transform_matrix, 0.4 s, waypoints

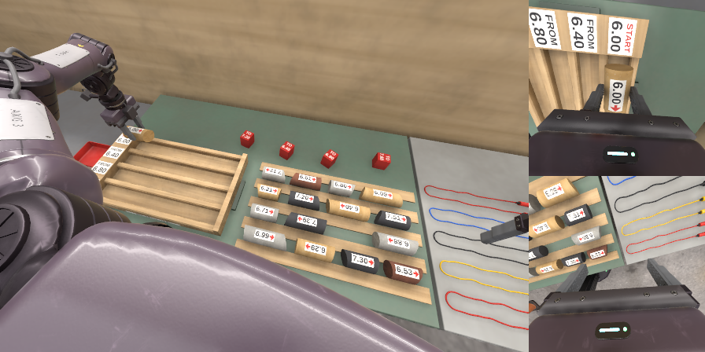R 409 -367 257, 0 0 -100, -1 -100 0, 110. L 405 697 107, 0 0 -100, 98 20 0, 47. Base. Head 26 57. Camera 119 33 652, 49 24 -84, 43 -90 0
right matrix: 1.000 -0.008 0.000 0.409 -0.008 -1.000 -0.001 -0.367 0.000 0.001 -1.000 0.257; gripper: 0.110
left matrix: -0.200 0.980 -0.003 0.405 0.980 0.200 -0.002 0.697 -0.002 -0.003 -1.000 0.107; gripper: 0.047
base: 0.000 0.000 0.000
head: 0.450 0.994

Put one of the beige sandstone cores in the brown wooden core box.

right matrix: 1.000 -0.008 0.001 0.408 -0.008 -1.000 0.001 -0.368 0.001 -0.001 -1.000 0.257
left matrix: -0.199 0.980 -0.001 0.405 0.980 0.199 -0.002 0.697 -0.001 -0.002 -1.000 0.102; gripper: 0.030
